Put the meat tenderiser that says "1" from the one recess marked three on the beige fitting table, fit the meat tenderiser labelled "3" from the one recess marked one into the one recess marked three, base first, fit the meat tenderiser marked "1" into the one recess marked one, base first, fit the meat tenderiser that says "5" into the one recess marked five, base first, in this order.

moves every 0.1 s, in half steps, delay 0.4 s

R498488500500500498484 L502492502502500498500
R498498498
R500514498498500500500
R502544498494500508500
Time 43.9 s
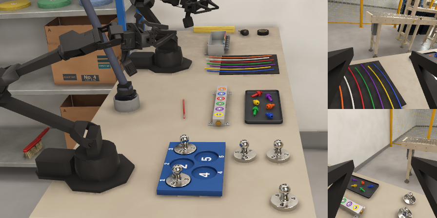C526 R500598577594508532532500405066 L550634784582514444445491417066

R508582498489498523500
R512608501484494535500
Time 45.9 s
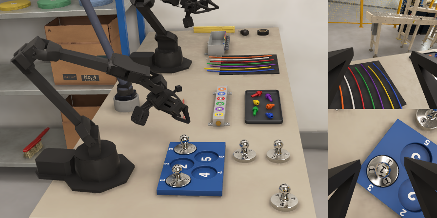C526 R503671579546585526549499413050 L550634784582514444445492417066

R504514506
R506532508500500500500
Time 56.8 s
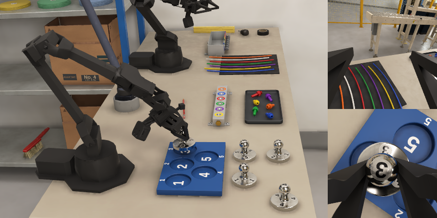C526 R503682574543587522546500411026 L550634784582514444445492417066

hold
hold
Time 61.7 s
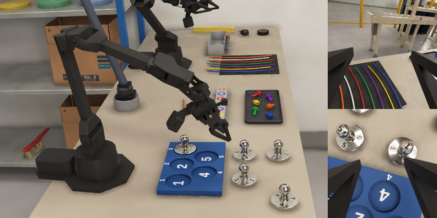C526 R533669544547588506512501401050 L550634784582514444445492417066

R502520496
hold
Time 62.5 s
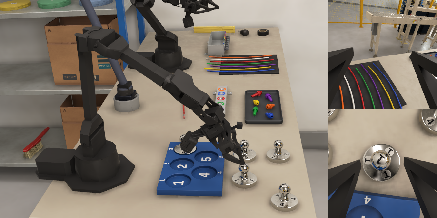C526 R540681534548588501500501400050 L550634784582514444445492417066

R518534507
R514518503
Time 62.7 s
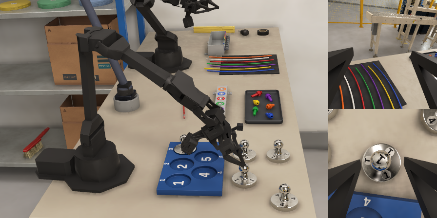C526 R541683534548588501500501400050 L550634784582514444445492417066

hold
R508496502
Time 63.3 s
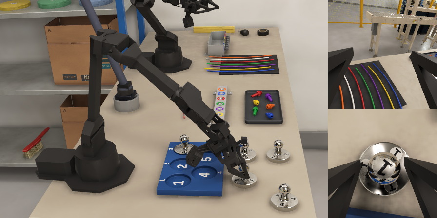C526 R543693535548588502501502400050 L550634784582514444445492417066

R506492502500498496465
hold
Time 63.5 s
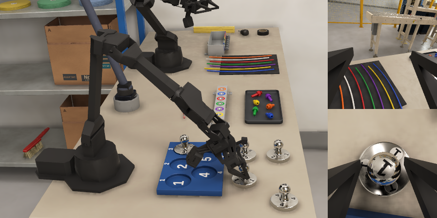C526 R543693535548588502501502400050 L550634784582514444445492417066

R504492502500500498500
hold
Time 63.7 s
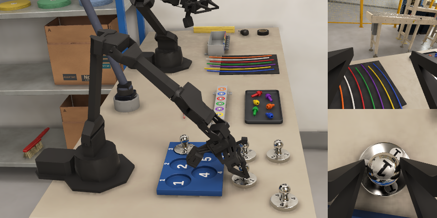C526 R544693535548588502501501400036 L550634784582514444445492417066

hold
R512452497498500494500
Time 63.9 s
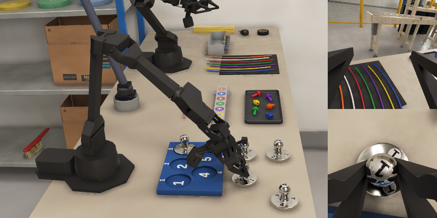C526 R544693535548588502502501400026 L550634784582514444445492417066

R510416494496502490500
R482392491496502490500
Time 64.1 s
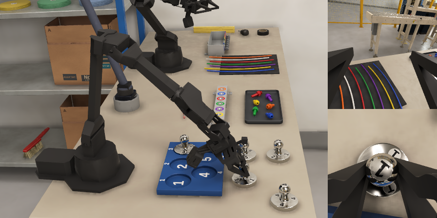C526 R544693535548587502502501400026 L550634784582514444445492417066

R451378488495502488500
R415394488
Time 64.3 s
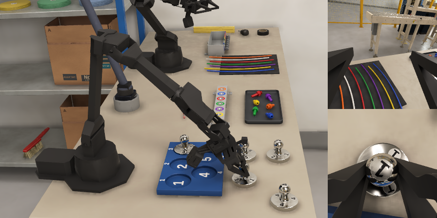C526 R544693535548588502502501400026 L550634784582514444445492417066

R381428487
R367454492
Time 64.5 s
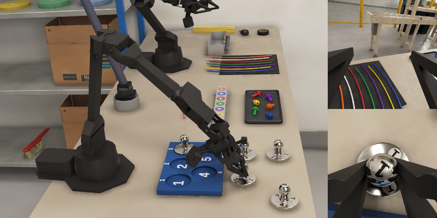C526 R542693536546589502502502400026 L550634784582514444445492417066

R362470494500502492500
R362486496
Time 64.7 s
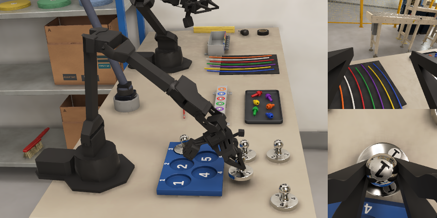C526 R540685536548588502502501400026 L550634784582514444445492417066

R370498494
R392506493
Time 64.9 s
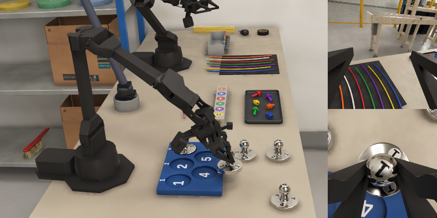C526 R531681535547588501502501400026 L550634784582514444445492417066

R418512492500504492500
R452516492
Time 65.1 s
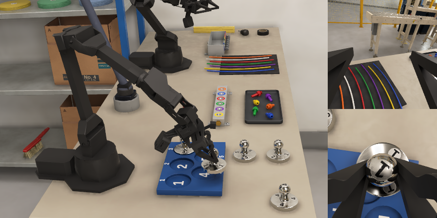C526 R520680535548588502502501400026 L550634784582514444445492417066

R480516493
R498508494498504494500
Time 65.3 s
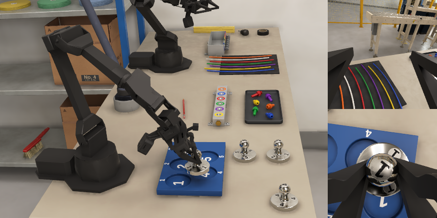C526 R508680535548588502503501400026 L550634784582514444445492417066

R506500494
hold
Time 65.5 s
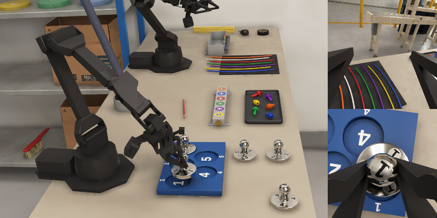C526 R500682535548588502502501400026 L550634784582514444445492417066

hold
R508496500
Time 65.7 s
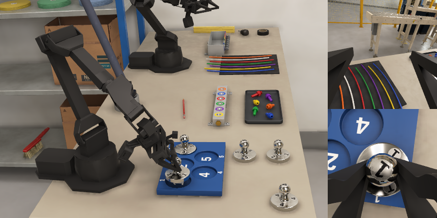C526 R497685535549587502502502400026 L550634784582514444445492417066

R508500504500502498500
R510504506
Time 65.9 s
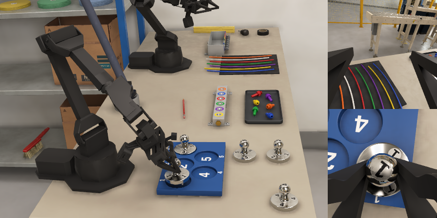C526 R497685535549587502501501400026 L550634784582514444445492417066

R510506504500500498500
R510510500
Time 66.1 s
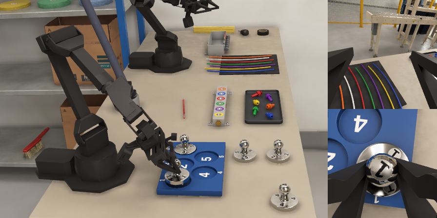C526 R497686535549587501501501400026 L550634784582514444445492417066

R510512498
R508514498
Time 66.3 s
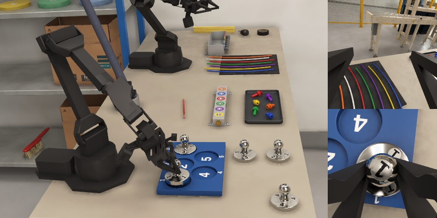C526 R497686535549587501501501400026 L550634784582514444445492417066

R508514498
R508510500
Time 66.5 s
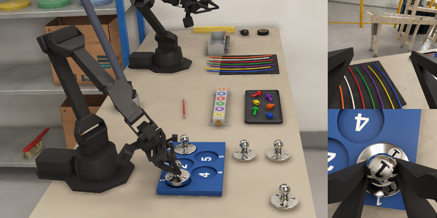C526 R497687536549587502501502400026 L550634784582514444445492417066

hold
hold
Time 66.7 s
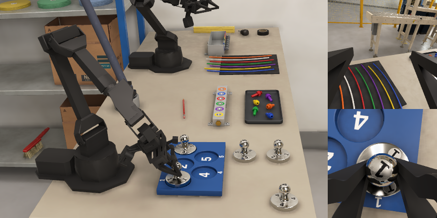C526 R497689535549587502501502400026 L550634784582514444445492417066

hold
R506492496498500498500
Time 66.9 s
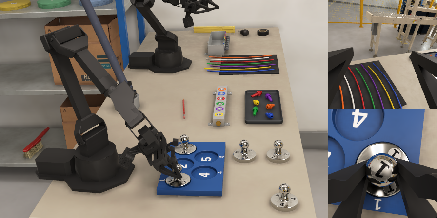C526 R497691535549587502501502400026 L550634784582514444445492417066

hold
hold
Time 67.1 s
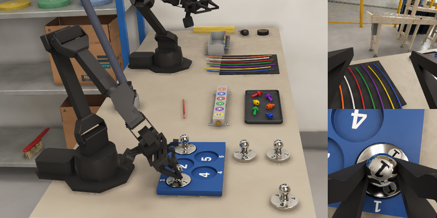C526 R498691535549587502500502400026 L550634784582514444445492417066

hold
hold
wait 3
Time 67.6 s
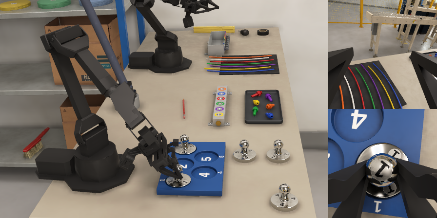C526 R498691535549587501500502400026 L550634784582514444445492417066

hold
hold
hold
hold
R506494496498500498517
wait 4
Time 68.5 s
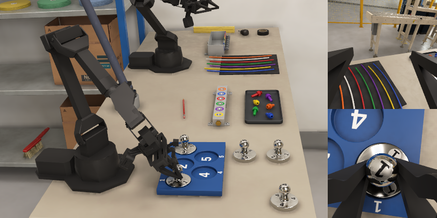C526 R498691535549587501500502400026 L550634784582514444445492417066

hold
R514466497498500496508
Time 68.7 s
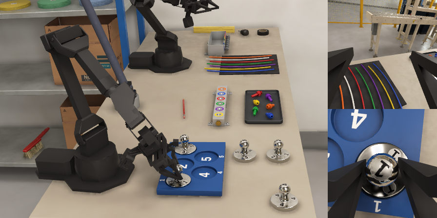C526 R498691535549587501500501400041 L550634784582514444445492417066

R526440499498498494500
R546412504496496494500
R566404509494492494500
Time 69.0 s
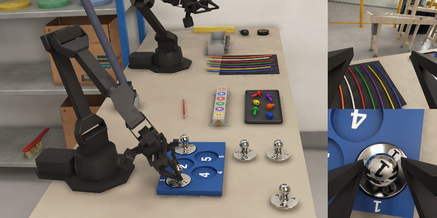C526 R498691535549587501500501400043 L550634784582514444445492417066

R591418518494486496500
R609438525496480496500
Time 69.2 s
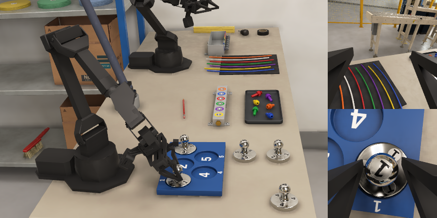C526 R497691535549587501500502400049 L550634784582514444445492417066

R622458538496478498500
R626470550498478496500
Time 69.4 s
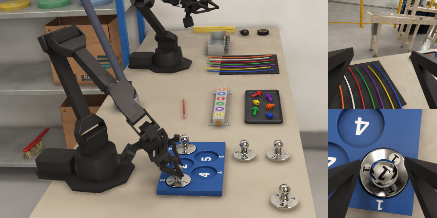C526 R499686536549587502499502400051 L550634784582514444445492417066

R627476564498478496500
R626484574498478494500
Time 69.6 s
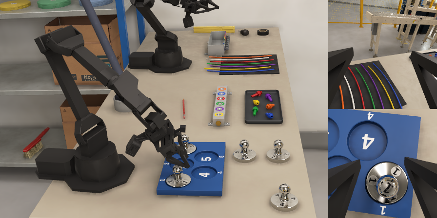C526 R505680537549587502502502400051 L550634784582514444445492417066

R620490585498478494500
R612494593498478494500
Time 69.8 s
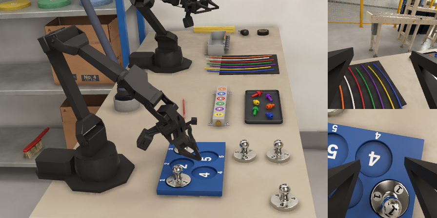C526 R513677539549587505507501400051 L550634784582514444445492417066

R600496595498480494500
R590498590498482494500
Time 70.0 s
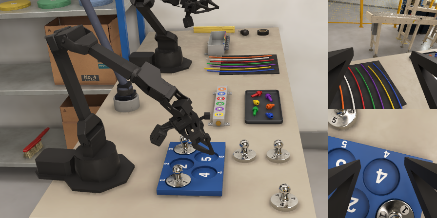C526 R522676544548587508513501401051 L550634784582514444445492417066

R575500573498486494500
R561502553
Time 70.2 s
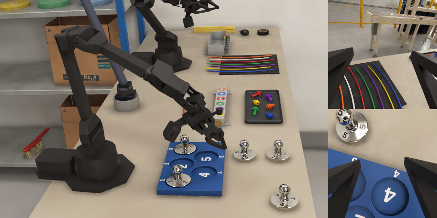C526 R531676550548587510519501402051 L550634784582514444445492417066

R543498530500496494500
R529492515
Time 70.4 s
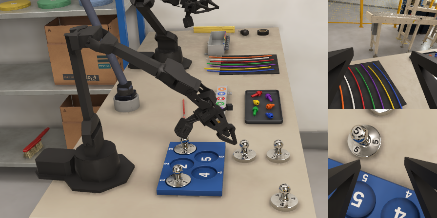C526 R538677557547587513525501403051 L550634784582514444445492417066

hold
hold
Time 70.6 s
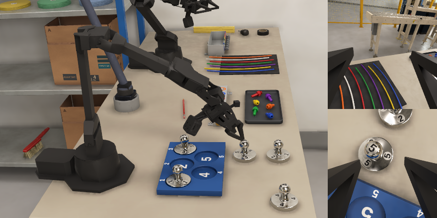C526 R544678564546588514529500404051 L550634784582514444445492417066

R514510507500500496500
R512538509500498498500
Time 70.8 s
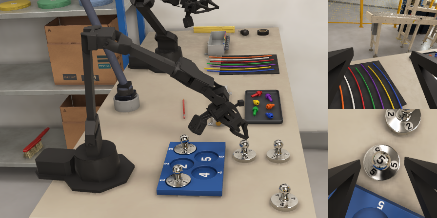C526 R547680567546588515531500405051 L550634784582514444445492417066

R510556510
R506562510502498498500
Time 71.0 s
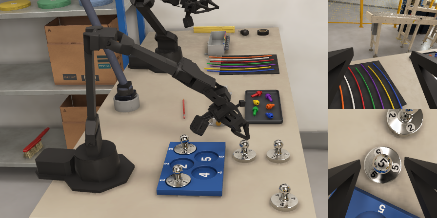C526 R547681567546588515531500405051 L550634784582514444445492417066

R506550506
R506536506
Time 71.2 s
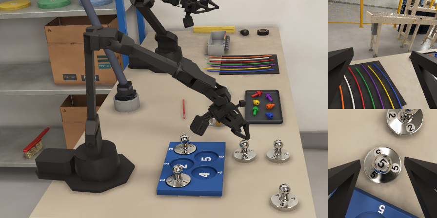C526 R547681567546588515531500405051 L550634784582514444445492417066

R506518504
hold
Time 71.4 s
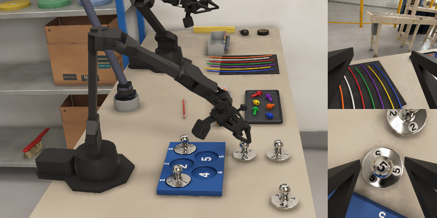C526 R548686568546588515531500405051 L550634784582514444445492417066

R504498504
hold
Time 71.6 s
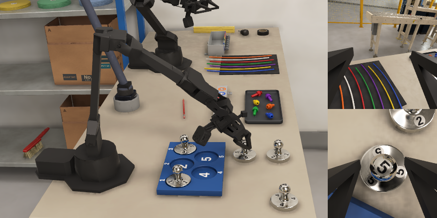C526 R549691568546588516532500405051 L550634784582514444445492417066

R504494504500500498460
R502494504500500498460
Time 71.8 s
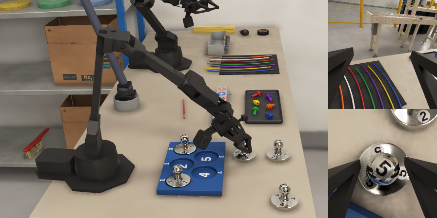C526 R549693568546588516531501405051 L550634784582514444445492417066

R504494504500500498460
R504494504500500498464
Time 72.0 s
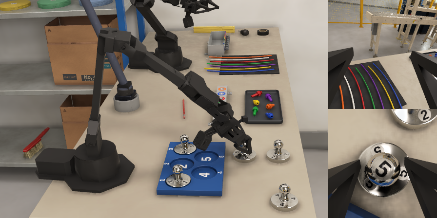C526 R549694568546588516531501405051 L550634784582514444445492417066

hold
hold
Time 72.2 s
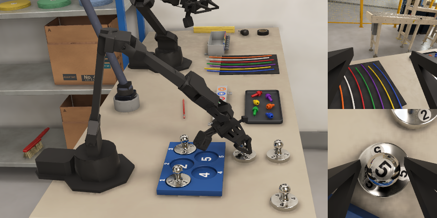C526 R549694568546588516531501405046 L550634784582514444445492417066

hold
hold
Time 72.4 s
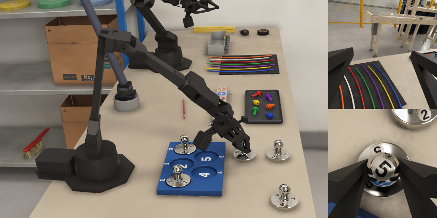C526 R549694568546588516531501405028 L550634784582514444445492417066

R512452499500500494500
R514416495500500490500
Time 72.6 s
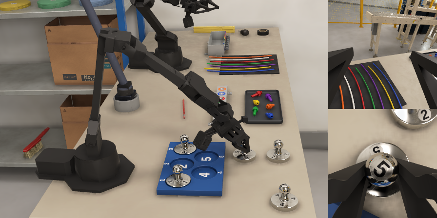C526 R549694568546588516531501405025 L550634784582514444445492417066

R494392490500498490500
R475376485499498488500
R445390483499496486500
R409422484500496490500
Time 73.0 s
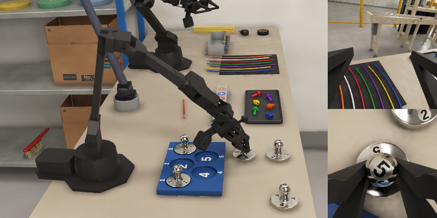C526 R549694568545588515531501405025 L550634784582514444445492417066

R391454485500494490500
R389472487502494490500
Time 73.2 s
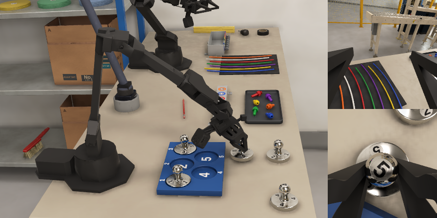C526 R547691568543589516532502405025 L550634784582514444445492417066

R409486484502496490500
R435496485
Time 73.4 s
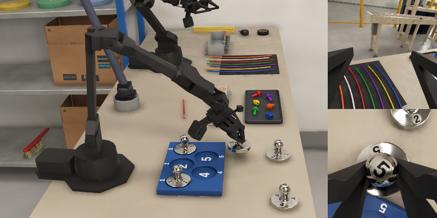C526 R544683567544588516533501405025 L550634784582514444445492417066

R465506490
R488512495500502492500
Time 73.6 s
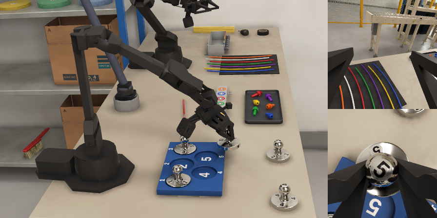C526 R534681567544588517535500406025 L550634784582514444445492417066

R502504496
R508496496
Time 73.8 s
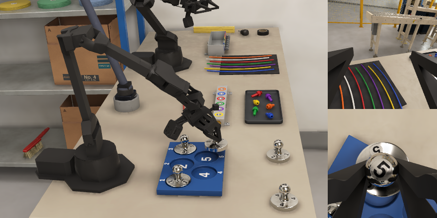C526 R525681566544588518537501407025 L550634784582514444445492417066

hold
hold
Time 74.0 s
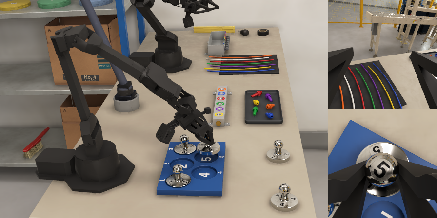C526 R521683565544588519538501407025 L550634784582514444445492417066

R506496502500500496500
R504502504
